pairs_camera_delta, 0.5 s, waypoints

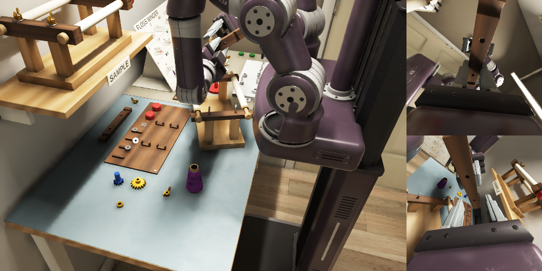R 33 -281 989, -51 70 -50, -56 -71 -42, 50. L 46 -257 938, 33 -66 67, -56 -71 -42, 27. Base. Camera 700, 1 -78 -63

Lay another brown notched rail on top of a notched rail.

R: position x=-20 y=+31 z=-18 | L: position x=+0 y=+0 z=+0 grip=-27 | base forward=+0 left=+0 turn_left=+0.0
